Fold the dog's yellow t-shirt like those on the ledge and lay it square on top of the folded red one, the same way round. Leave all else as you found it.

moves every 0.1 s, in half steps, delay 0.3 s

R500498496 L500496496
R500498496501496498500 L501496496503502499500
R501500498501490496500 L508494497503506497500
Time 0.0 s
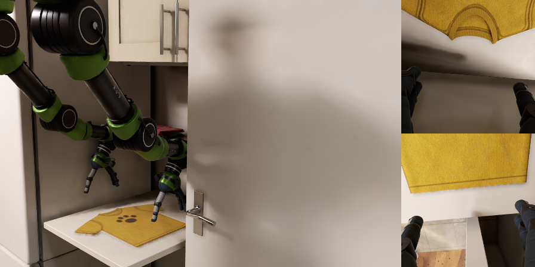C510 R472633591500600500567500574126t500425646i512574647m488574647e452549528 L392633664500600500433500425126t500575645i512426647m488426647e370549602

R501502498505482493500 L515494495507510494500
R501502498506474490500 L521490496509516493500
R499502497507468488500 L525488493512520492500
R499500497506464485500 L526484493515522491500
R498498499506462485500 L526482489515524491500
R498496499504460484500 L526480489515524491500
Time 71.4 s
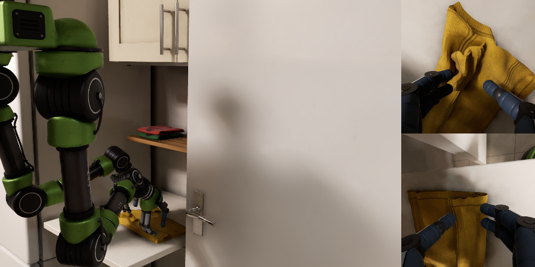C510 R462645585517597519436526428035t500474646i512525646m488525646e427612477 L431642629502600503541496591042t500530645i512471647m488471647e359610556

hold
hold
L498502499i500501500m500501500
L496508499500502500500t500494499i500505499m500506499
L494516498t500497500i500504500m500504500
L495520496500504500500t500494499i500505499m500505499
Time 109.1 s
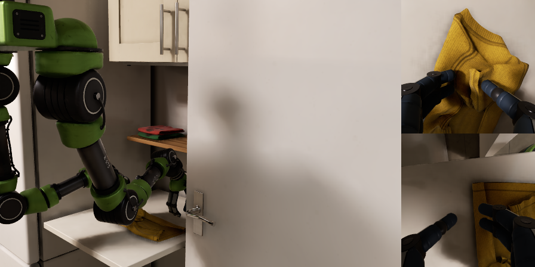C510 R482639612506600506434508425030t500476645i512523647m488523646e441599515 L424648627511598517552479583036t500527645i512474646m488474646e346612545

L499468497
L499476497
hold
hold
hold
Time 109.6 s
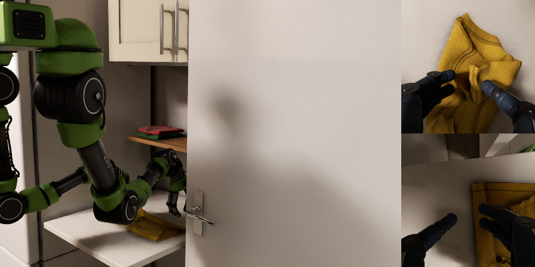C510 R482639612506600506434508425030t500476645i512523647m488523646e441599515 L424643626511598518552479583036t500527645i512474646m488474646e347612545

R494498500500506500500t500496500i500505500m500505500 L496496500500498500500
R487494501502512501500t500487500i500513500m500513500 L490492503
R477492504501520503500t500480500i500521500m500521500 L481488505497494501500
R468490504501528503500t500475500i500525500m500525500 L476486505497492503500
R464490505499532504500t500474500i500527500m500527500 L471484508495492502500
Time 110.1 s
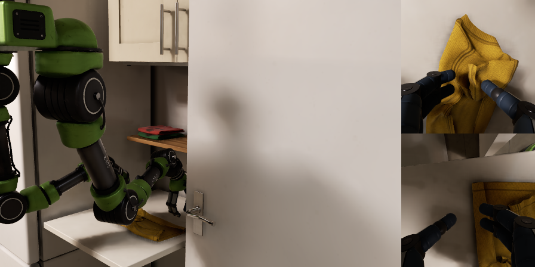C510 R481639613506600506432508427040t500471645i512528647m488528647e440599515 L423641627511598517551479584036t500527645i512474646m488474646e347612545

R462490504499534504500t500477500i500523500m500524500 L471484508497492503500
R461492506499536504500i500515499 L468484509497490503500
R462494504501536503500m500507499 L469486507497490503500
R462496504501536503500 L469486507495490502500
R462496502501536503500 L469488507496490500500
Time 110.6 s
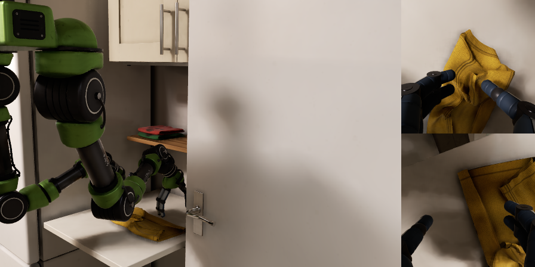C510 R474637614504600505417506445112t500435646i512563647m488564647e437597518 L417638629508599515546483587036t500527645i512474646m488474646e347612546

R462496504499536504500 L469488507497490503500
R462498502499536504500 L469490507497490503500
R464500503499534504500 L467492506497490501500
R465502501499534504500 L467492506497490501500
R465502501500534504500 L468492504499490502500
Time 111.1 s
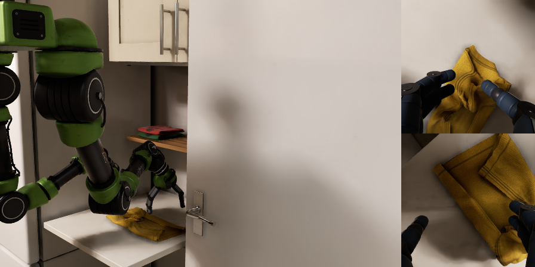C510 R465636615503600504405504470116t500433646i512566647m488566646e434595523 L410636631506599512540486591036t500527645i512474646m488474646e347612546

R465504501500536504500 L470492505499490502500
R465506501500536504500 L470494505497490501500
R465508501499536504500 L468494504497490501500
R468512500499536504500 L468494504497490501500
R468512500499536504500 L469494502497490501500
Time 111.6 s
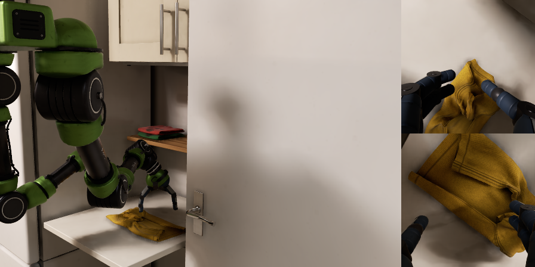C510 R457637616501600503400501496116t500433646i512566647m488566646e431591528 L404635632504599511533488594036t500527645i512474646m488474646e346612545

R468514498499536504500 L469494502497490501500
R468514498500534504500 L469494502497490501500
R468516498500534504500 L469496502499490502500
R471516497500532504500 L471496501499492502500
R475512498499528504500 L478496502500492500500
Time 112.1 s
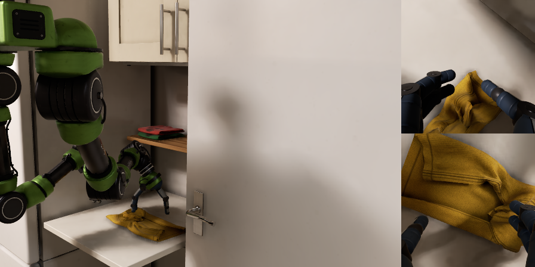C510 R450641616499600502403499523116t500433646i512566647m488566646e429587533 L397634634503600509526490596036t500527645i512474646m488474646e345612545

R482510497499520502500 L482498501
R490506498499512502500 L489498500500496500500
hold
hold
hold
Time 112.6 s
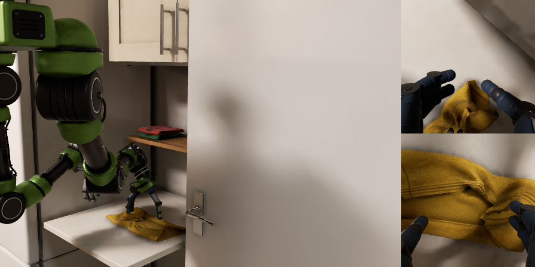C510 R445644617498600502409497541116t500433646i512566647m488566646e428584536 L392634634502600509521491597036t500527645i512474646m488474646e345612544

hold
R499510497
R499522497
R499532497
R501534496
R501534496
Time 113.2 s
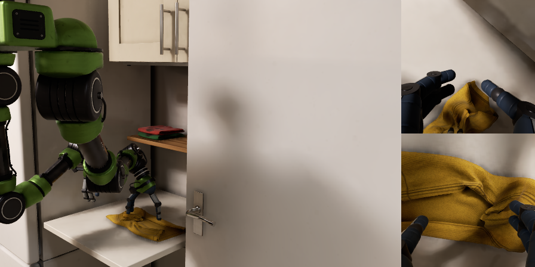C510 R445645617497600502409497542116t500433646i512566647m488566646e428584536 L391634634502600509520491598036t500527645i512474646m488474646e345612544

R501532496
R499522497
R499510497
hold
hold
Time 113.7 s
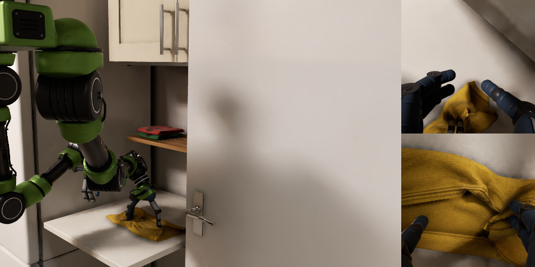C510 R445653617497600502409497542116t500433646i512566647m488566646e428583537 L391634634502600509520491598036t500527645i512474646m488474646e345612544

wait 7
R500502496500496500500
R498502495500490500500
R495502491500480500500
R493502491502474501500
R494502489502470501500m500500501
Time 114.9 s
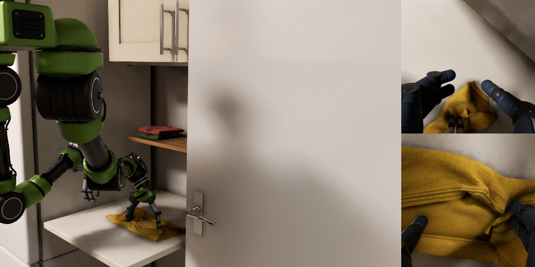C510 R445653616497600502409497541116t500433645i512566647m488566646e428583537 L391634634502600509520491598036t500527645i512474646m488474646e345612544

R493502491502468501500
R493502491500466500500
R493502491500464500500t500502500m500499500
R493502491500464500500
R493502491499464502500t500502501
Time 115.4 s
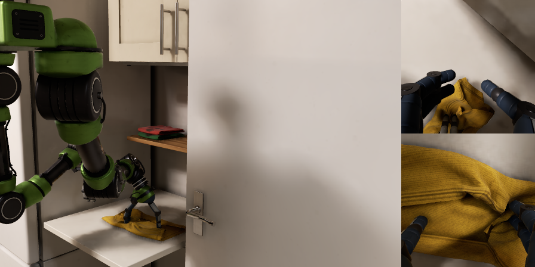C510 R444653615497600502402497522117t500432645i512566647m488567647e427589531 L391634634502600509520491598036t500527645i512474646m488474646e345612544

R491502490499466502500
R491502490500466500500
R492502488502466501500
R492502488502466501500
R494502489499466502500
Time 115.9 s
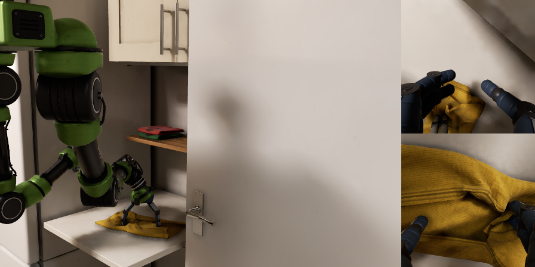C510 R442653614497600500400497496117t500432645i512566647m488566647e426593526 L391634634502600509520491598036t500527645i512474646m488474646e345612544

R493502491499468502500
R495502491499472502500m500500499
R494502493502480501500
R496502494502488501500
Rt500502501m500501500
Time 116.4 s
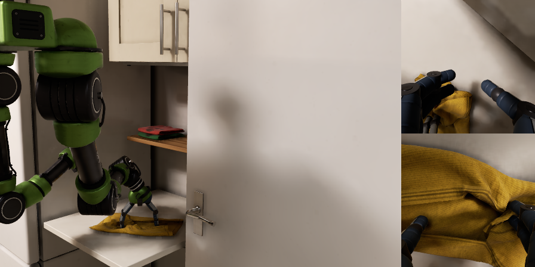C510 R441653612497600500404497472116t500432646i512566647m488566647e426597520 L391634634502600509520491598036t500527645i512474646m488474646e345612544

R499502497499498502500
hold
Rt500503500
R499502497499498502500
R498502495499492502500
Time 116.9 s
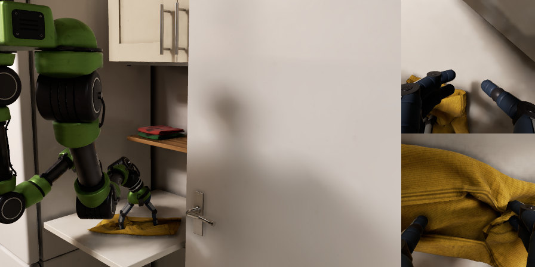C510 R440653612497600500406497466117t500432646i512566647m488566646e426598519 L391634634502600509520491598036t500527645i512474646m488474646e345612544

R498502495499486502500
R495502491499478502500
R495502491499472502500
R493502491500466500500
R493502491500464500500t500501501m500500501
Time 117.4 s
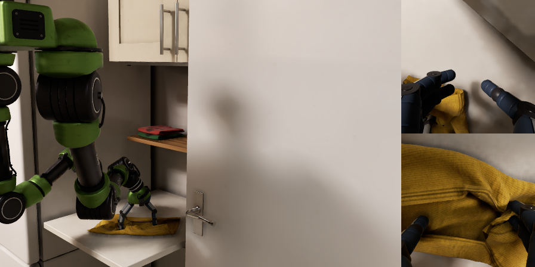C510 R440653611497600499409497460115t500434645i512566647m488566646e426598518 L391634634502600509520491598036t500527645i512474646m488474646e345612544

R491502490499462502500
R494502489499462502500
R494502489499462502500
R494502489499462502500m500499500
R491502490499462502500
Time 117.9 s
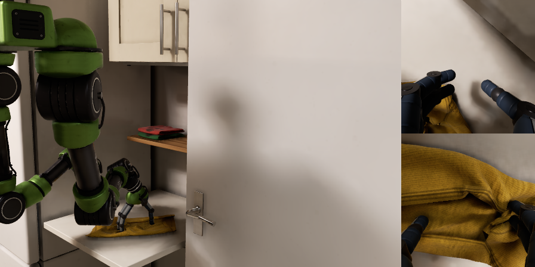C510 R438653610497600498422497437116t500433646i512566647m488566647e426601513 L391634634502600509520491598036t500527645i512474646m488474646e345612544

R491502490499462502500
R493504491499462502500t500501500
R493504491499462502500m500500499
R493502491499462502500m500501499
R492502493499464502500
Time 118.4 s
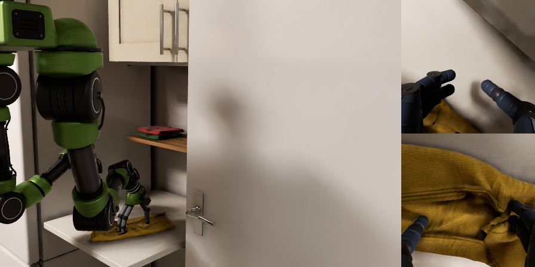C510 R437653608498600498442497418116t500433646i512566647m488565647e427603509 L391634634502600509520491598036t500527645i512474646m488474646e345612544

R494502493500470500500
R496502494500478500500
R498502495499486502500
hold
hold
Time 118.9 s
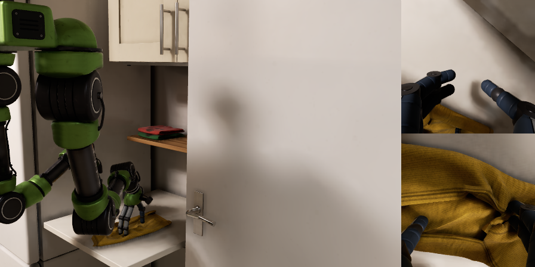C510 R436653607499600497463497407116t500433645i512566647m488566646e427604506 L392634634502600509520491598036t500527645i512474646m488474646e345612544

hold
R500490496
R500476496
R499454497500502500500t500502501
R501438498500506500500t500500501
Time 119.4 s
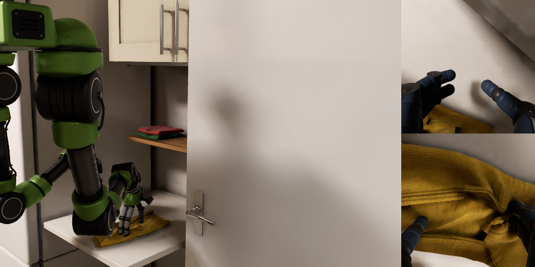C510 R436653607498600497466497406116t500433645i512566647m488566646e428605506 L392634634502600509520491598036t500527645i512474646m488474646e345612544

R506428496500512500500t500499500
R512430492500516500500
R515440491500516500500
R515454491500514500500
R509472493
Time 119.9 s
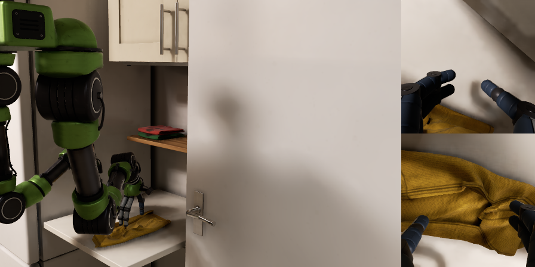C510 R437641607498600498461497408116t500433646i512566647m488566646e428604508 L391634634502600509520491598036t500527645i512474646m488474646e345612544

hold
hold
R501498498
hold
hold
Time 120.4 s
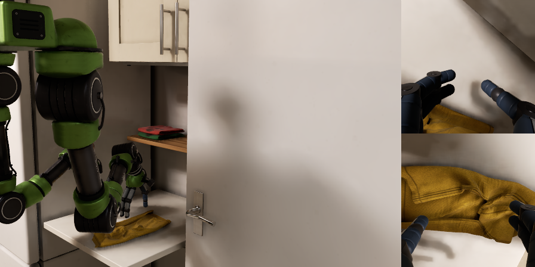C510 R439635606497600498455497411116t500433646i512566647m488566646e428603508 L391634634502600509520491598036t500527645i512474646m488474646e345612544

hold
R508498501t500508500i500492500m500491500 L519498497498504499500t500499500i500501500m500501500
R519496506503502503500t500511500i500488500m500487500 L541496495496510499500t500494499i500505499m500505499
R534496512505504504500t500511499i500488500m500487500 L571492494495518496500t500498500i500502500m500502500
R546496514506506507500t500511499i500488500m500487500 L593490494494522493500t500493498i500506499m500505499
R553496517508506507500t500511500i500488500m500487500 L605488495492526493500t500502501i500498501m500499501
R553494517508506507500t500513500i500488500m500487500 L608488494490526492500m500498501
R545494516509506506500t500513500i500488500m500487500 L593490494492524493500
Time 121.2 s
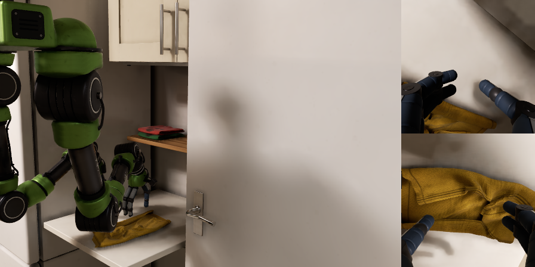C510 R442635607496600499454497411092t500445645i512554647m488553646e430603510 L399633634504600506527493596030t500524645i512477646m488476646e348612549

R532494511t500512500i500488500m500488500 L571492494493518495500
R519496506504502501500t500512500i500488500m500488500 L541494495497510497500
Rt500512500i500488500m500490500
Rt500504500i500497500m500497500
Rt500511497i500491498m500491498
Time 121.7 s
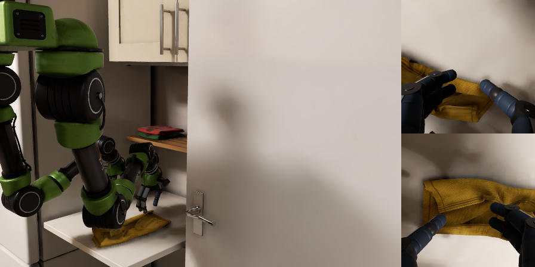C510 R452634612491600504451499413054t500463645i512536647m488534646e434602512 L420631633509600499542497591033t500526646i512475647m488475647e356610557

Rt500502500i500498500m500499500
Rt500510498i500492499m500493499
R501500498t500498501i500501501m500501501 L503498499
R506500502i500500501 L512500503500502500500
R512500507 L527502507500504500500
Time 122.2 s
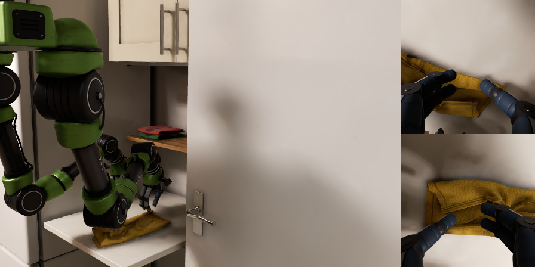C510 R452634612491600505451500413033t500475644i512525646m488524646e434601512 L421631633509600499543497590033t500526646i512475647m488475647e356610557

R522504515499502502500 L547506512498506499500
R528508522 L562512517498506499500
R533516526497502501500 L568520519497508501500
R531522524 L565526520497508501500
R530526521497500501500 L561532520496510499500
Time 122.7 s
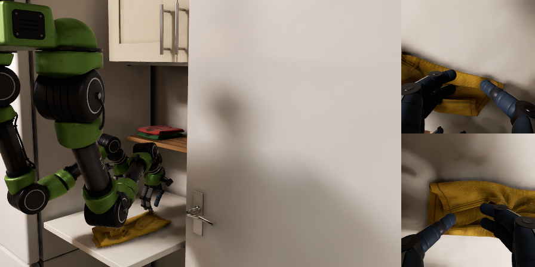C510 R455635614491599504450499413034t500474645i512525647m488525646e435600514 L426632635509600498545497589033t500526646i512475647m488475647e360609561

R527530519497500501500 L555536518496510499500
R525534519 L547542517497508501500
R522540515 L541546516497508503500
R519548512 L531554515497506503500
R514554508 L524558510497506503500
